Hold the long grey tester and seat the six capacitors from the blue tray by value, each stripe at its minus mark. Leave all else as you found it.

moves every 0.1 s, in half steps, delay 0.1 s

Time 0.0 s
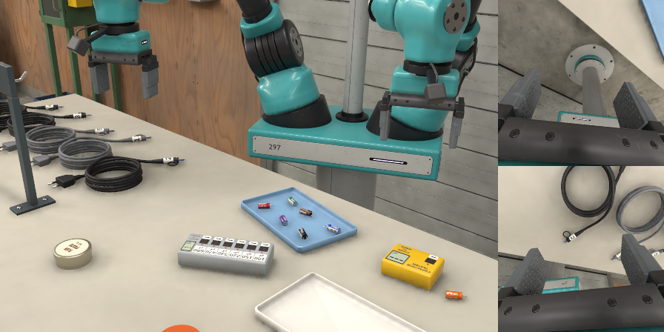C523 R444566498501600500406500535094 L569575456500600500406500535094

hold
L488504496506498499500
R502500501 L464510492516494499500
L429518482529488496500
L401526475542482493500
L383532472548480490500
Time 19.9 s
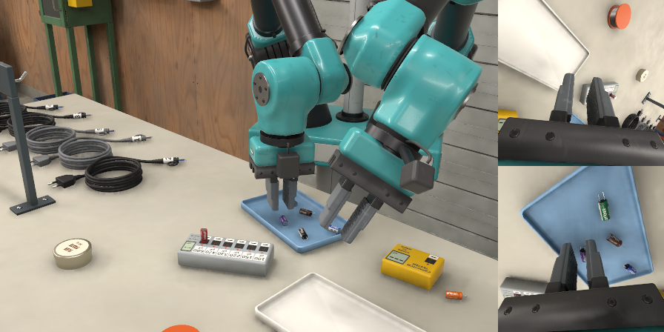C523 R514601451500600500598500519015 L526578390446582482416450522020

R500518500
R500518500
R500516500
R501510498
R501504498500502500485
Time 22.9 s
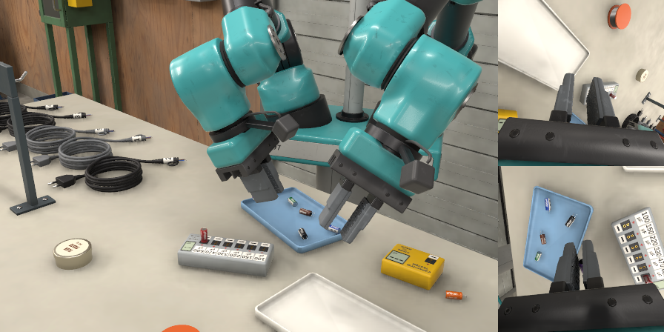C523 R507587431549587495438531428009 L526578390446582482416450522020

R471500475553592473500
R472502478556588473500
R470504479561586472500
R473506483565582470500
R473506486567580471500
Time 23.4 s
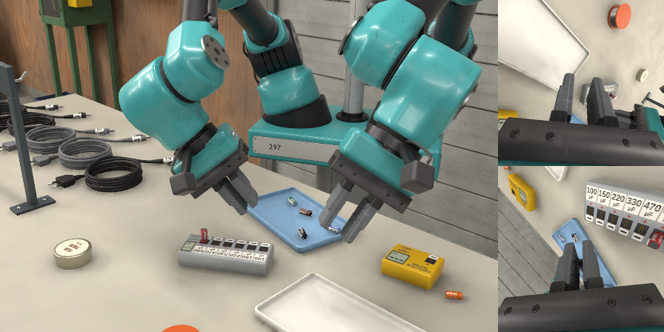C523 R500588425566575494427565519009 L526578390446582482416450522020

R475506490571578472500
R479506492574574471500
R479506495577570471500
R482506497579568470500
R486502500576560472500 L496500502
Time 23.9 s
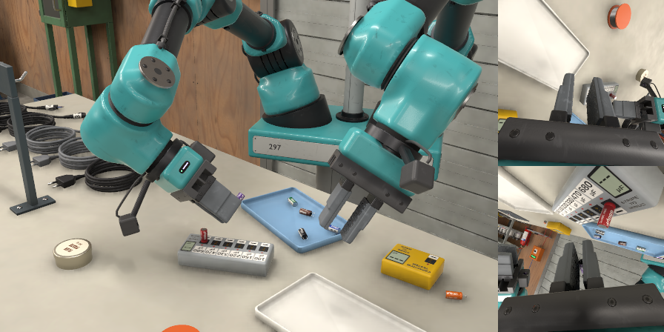C523 R494589423579561492483535592009 L526578390446582482416450522020

R490500500570552473500 L486500510
R493498500562544477500 L460500533
R493496500555536480500 L432498555
R496498499546528483500 L414498571
R496498499538522488500 L407500577
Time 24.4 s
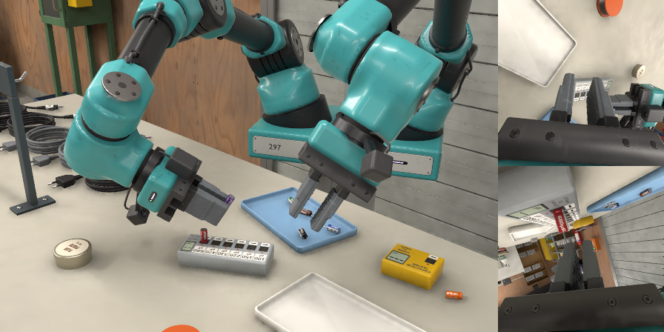C523 R492589423587548491522479595009 L512578400446582482416450522020

R498498499526516491500 L410500573
R500498500516510494500 L421500564
R500498500509504497500 L445500544
L476500520
L494500505
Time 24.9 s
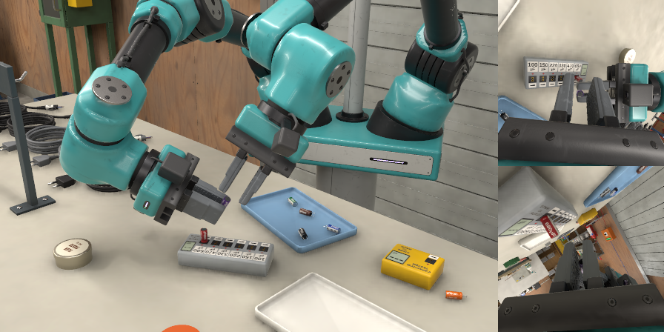C523 R491588422589546491528464589009 L495578414447583482416450522020

R500500500
hold
L500500500
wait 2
L497504500497506505497
L494508501494514508500
L493512503493516510500
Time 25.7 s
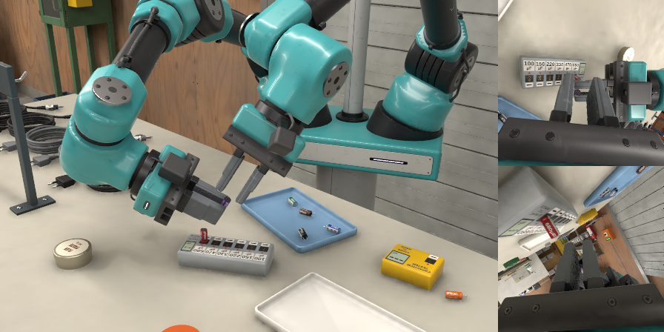C523 R491588422589546491528464589009 L494579414444581482418449525017

L491514506493514510500
L493516507495508507500
L493514507
hold
L499502502500502500483
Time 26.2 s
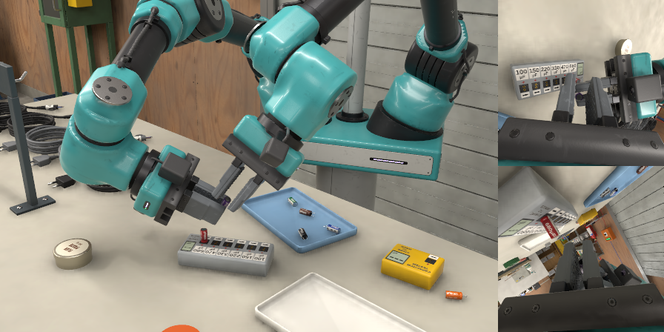C523 R491588422589546491528464589009 L492582416438577484423445534017

hold
hold
hold
R500500500500502500513
hold
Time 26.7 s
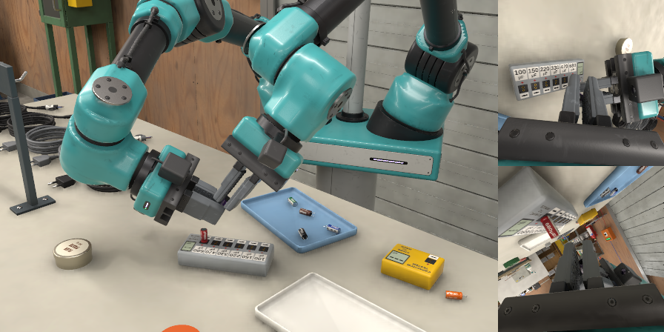C523 R491588422589546490528464589009 L492582416438577485424445534008

R500500500500500500500
hold
R499500502500500500540
R493498503500500500540
R486496502499500502537
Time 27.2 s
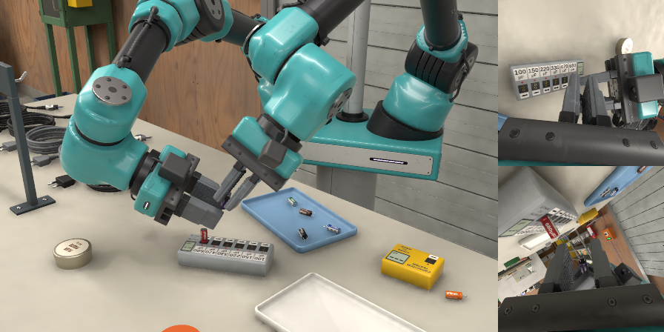C523 R491588423588545490529464589035 L492582416438577485424445534008

R482500502495498507500
R477506501489496512500
R476514500482494522500
R478518497478494528500
R479520495475492532500
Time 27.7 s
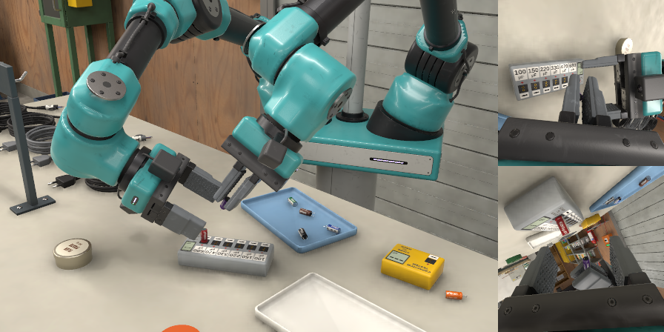C523 R485590423583555488529477593068 L492582416438577485424445534008

R479522495478490531500
R482518497482492526500
R488512499487494518500
R493504500495496511500
hold
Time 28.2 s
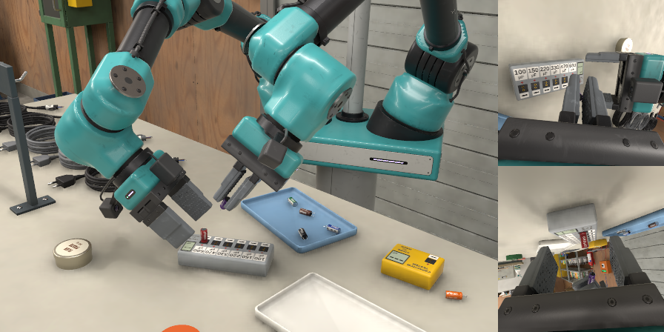C523 R481594422570570483525499597068 L492582416438577485424445534008

hold
hold
R501508498 L504506501497494483500
R501516498 L508510499494488467500
R500518500 L508508499489488463500
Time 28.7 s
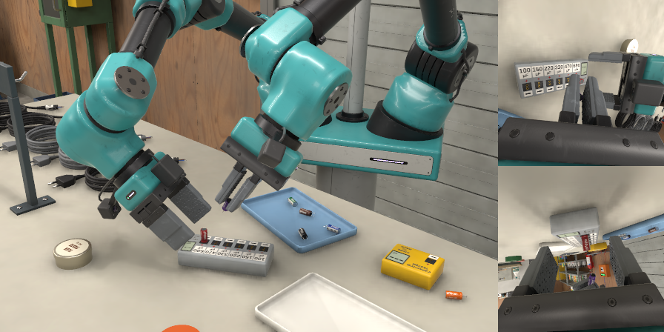C523 R481596422569571483525499597068 L493583416448583481416455532008

R500516500 L511508498484488467500
R501516498 L509506501480488469500
R501516498498502499495 L506508502476488471500
R501510498 L503510502474490477500
R500506500500500500500 L498510503474492484500
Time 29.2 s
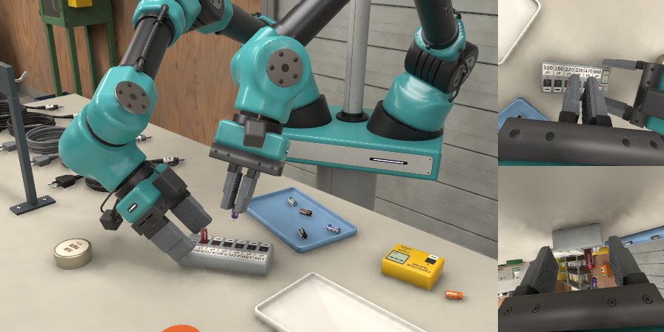C523 R481600422569570482526500597063 L496586416475589461405486528008

R500506500 L495510504475492487500
R500506500500500500478 L495512504474492489500
L491514503477494491500
L483518503483496496500
L486520502490498500500
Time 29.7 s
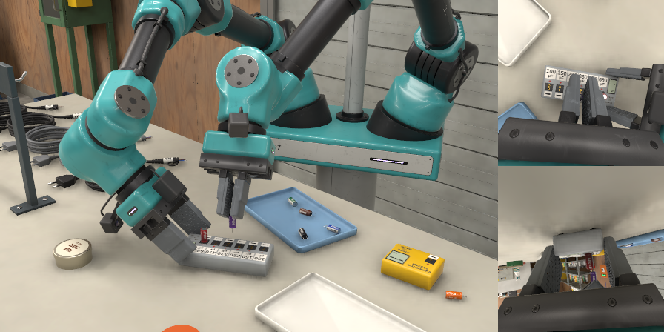C523 R481601422569570482526499597055 L493589417487580442403500523008

L494520501
L500514500
hold
hold
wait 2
L500504500
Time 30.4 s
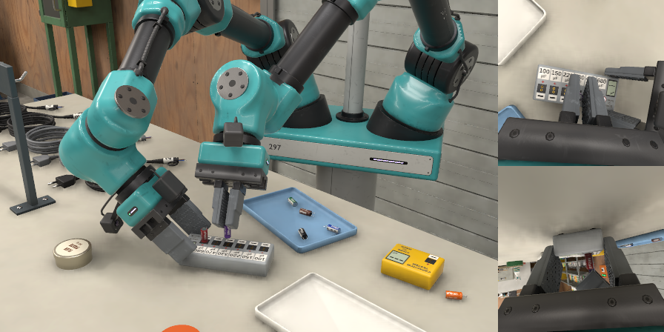C523 R481601422569570482525499597055 L493592417486579441403500523008

L500506500
L500506500
L500504500
L500504500
L500504500
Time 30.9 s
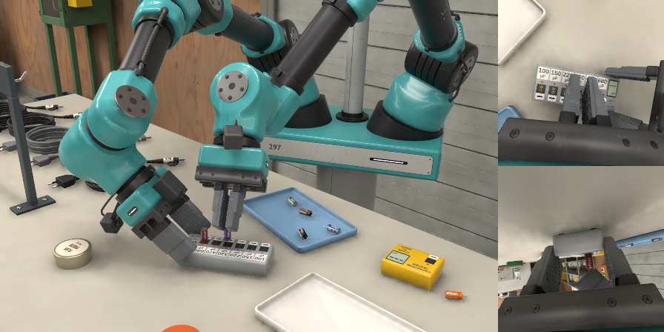C523 R481601422569570482526499597055 L493593417486579441403500523008

L500508500
L500508500
hold
L500506500
hold
hold
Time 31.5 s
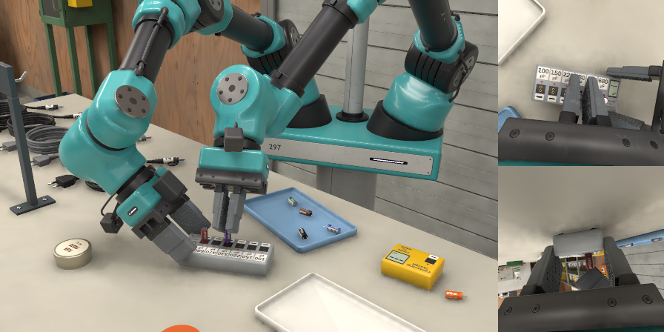C523 R481601422569570482526499597055 L493594417486579441403500523008

L500506500
L500510500
L500514500
L500516500
L500514500
L500514500
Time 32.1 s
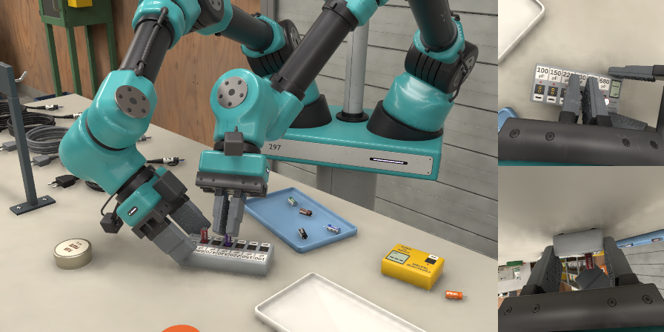C523 R481601422569570482526499597055 L493595417486579440403500523008

L500514500501500498500
hold
hold
L500510500
R500502500500500500513 L500508500502500501510
L500506500
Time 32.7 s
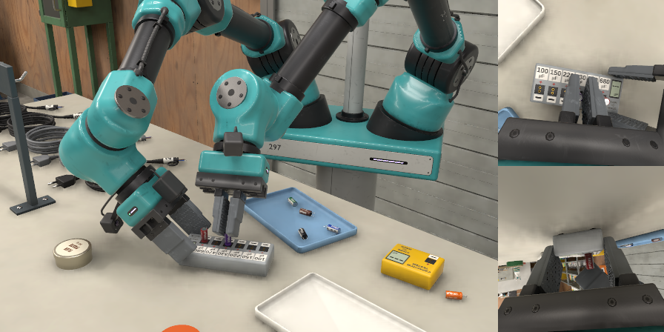C523 R481601422569570482526499597056 L493596417486579441403500523009

hold
hold
R498496499 L500498500
R498482499 L500488500
R500468500 L503476500501502498500
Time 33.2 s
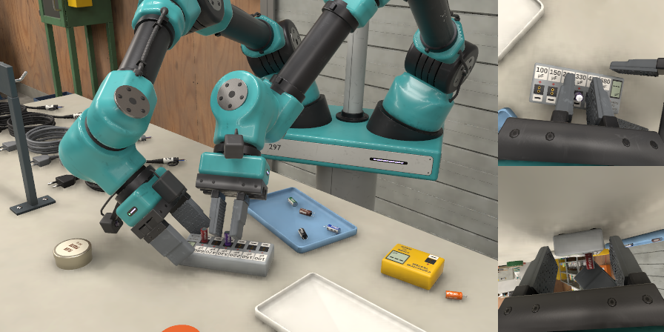C523 R481600422569570482526499597068 L493595417486579441403500523018

R504462501499498502500 L512468496508512496500
R503464502496496502500 L522464493515522493500
R503464502495494504460 L528460491519528494500
R507476505492492504460 L529470493518530495500
R513488506489488505460 L530478492513532499500
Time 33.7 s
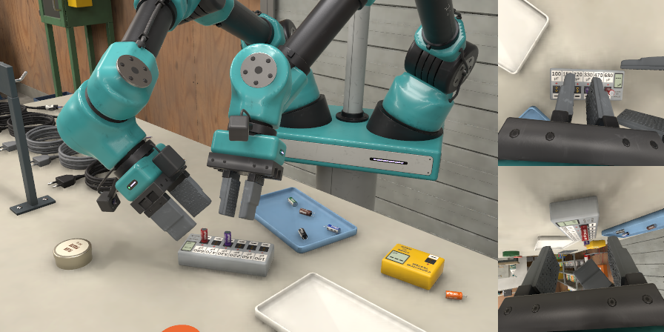C523 R482590422568571482521504598054 L498586416479587455409500542018

R511496505488486506466 L531484490512532501500
R513496506487486508500 L534484490512532501500
R511496508487486508500 L530484492512532501500
R511496508484484509500 L532484493509534501500
R519498511480476511500 L536484491505538506500
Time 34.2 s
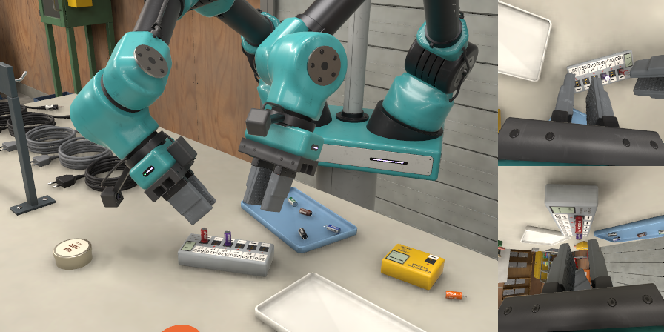C523 R485589424565574482507518598020 L507582413466590472426493567018

R525500513475470514500 L540484489500542510500
R527500514474466516500 L542484488498542513500
R526498516473466518500 L540484489497542515500
R537500521465454522500 L540482489492544519500
R548500526456438528500 L541482490485544521500
